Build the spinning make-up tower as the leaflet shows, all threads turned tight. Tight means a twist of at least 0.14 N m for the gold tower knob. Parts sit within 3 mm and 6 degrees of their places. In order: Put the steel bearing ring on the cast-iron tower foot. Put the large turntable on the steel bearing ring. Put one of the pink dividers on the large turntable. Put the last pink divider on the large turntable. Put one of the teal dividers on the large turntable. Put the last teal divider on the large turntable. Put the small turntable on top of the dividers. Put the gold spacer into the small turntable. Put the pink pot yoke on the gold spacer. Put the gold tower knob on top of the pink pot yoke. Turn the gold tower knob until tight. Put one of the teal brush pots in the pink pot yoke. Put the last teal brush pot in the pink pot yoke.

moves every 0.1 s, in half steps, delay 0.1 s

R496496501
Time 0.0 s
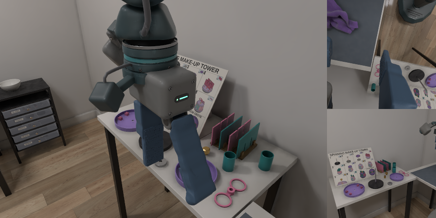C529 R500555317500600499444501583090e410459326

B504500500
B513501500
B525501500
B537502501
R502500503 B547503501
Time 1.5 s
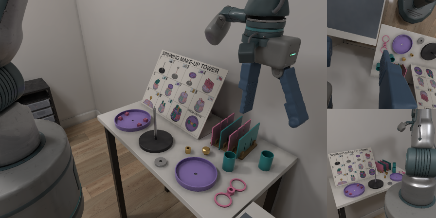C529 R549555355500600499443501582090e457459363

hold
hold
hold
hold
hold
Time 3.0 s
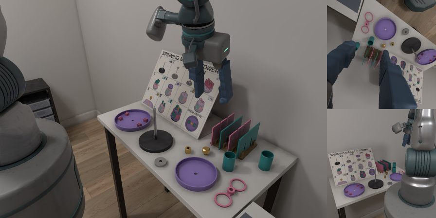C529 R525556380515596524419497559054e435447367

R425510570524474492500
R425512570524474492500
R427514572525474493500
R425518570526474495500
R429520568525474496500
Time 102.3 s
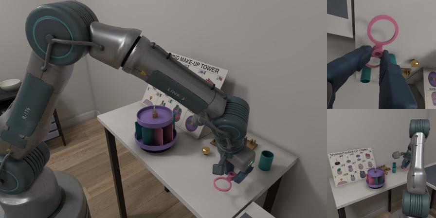C529 R552619377521593530442487581022e456514364

R467452533500536500500
R464456538500534500500
R461460541500534500500
R460464543501536502500
R457466546501536502500
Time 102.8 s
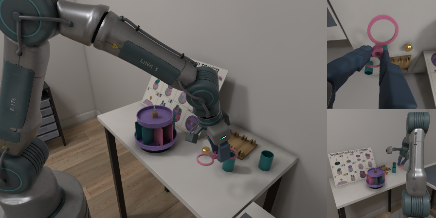C529 R544608387530593521472488595022e440505370

R455466547500536500500
R455468547500536500500
R454470545501536502500
R454474545503534500500
R454474548502534499500
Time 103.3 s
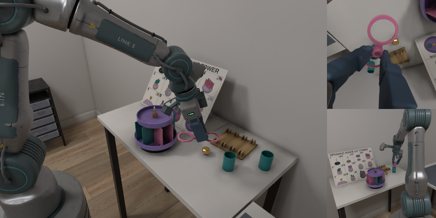C529 R532600400535593510506487599022e426501374

R452474549500534500500
R452474549501534502500
R452476549501536502500
R451476551501536502500
R449476552500536500500
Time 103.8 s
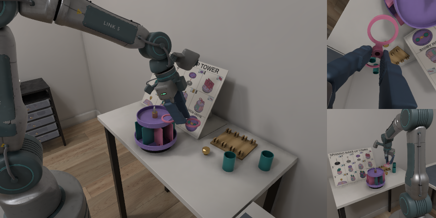C529 R520593413536593498538487592022e416499376

R449476552500536500500
R449480552501536502500
R449484552501538502500
R449486552500538500500
R451492548500534500500
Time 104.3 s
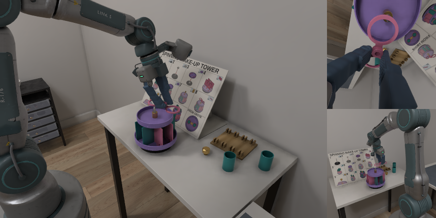C529 R506588428534593486567487573022e414499379

R461504538500526500500
R474516525501520502500
R486512511
hold
hold
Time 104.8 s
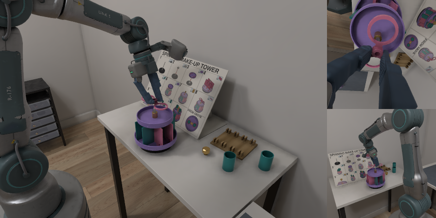C529 R499590436530593480580487559022e416500384

hold
R500498500500502500500
hold
R500504500
R500516500500500497500
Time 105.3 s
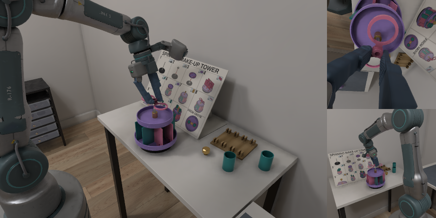C529 R499590436530593480580487558022e416500384

R500526500
R499526498
R499520498
R498516497
R498512497
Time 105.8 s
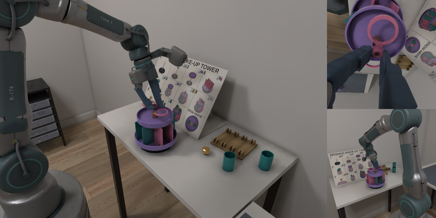C529 R499597436531593480580486558022e417500386

hold
R500500500
hold
hold
R499506498
R499512498
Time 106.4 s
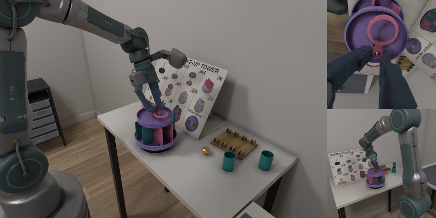C529 R499598436531593480580486559022e418501386

R499510498
hold
hold
R499500498500500500510
R499500498500500500509
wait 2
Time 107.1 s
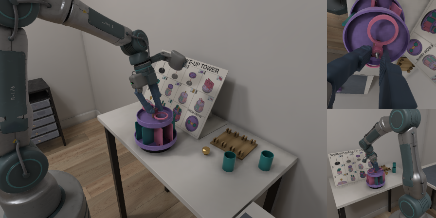C529 R499600436531593480580486559024e418501387

R499496498
R499496498
hold
R502498499
R503498500
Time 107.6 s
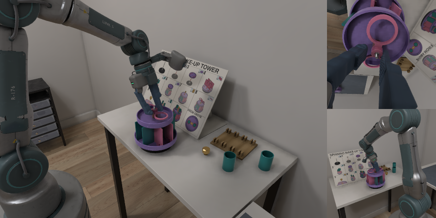C529 R499600436531593480580486559031e419501387

hold
hold
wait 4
R499498496
hold
R499498498
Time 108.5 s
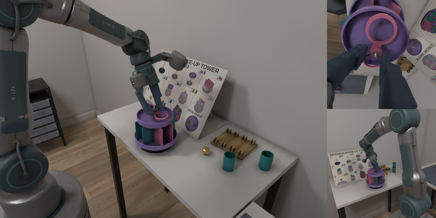C529 R500600436531593480580486559031e419501387

hold
R499494498
R499470498
R503450498501500502506
R523454490509496508500
R545472483516492518500
